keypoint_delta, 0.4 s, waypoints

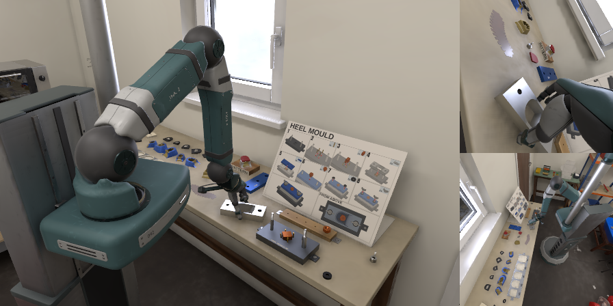R 35 660 941, 26 96 -8, 29 0 96, 50, tips 15 2 125, 14 90 126, 6 44 65. Base. Camera 682, -1 43 90, 100 2 0

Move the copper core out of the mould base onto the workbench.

R500489500499499495502500503t500498500i500502500m500500508 B500500500
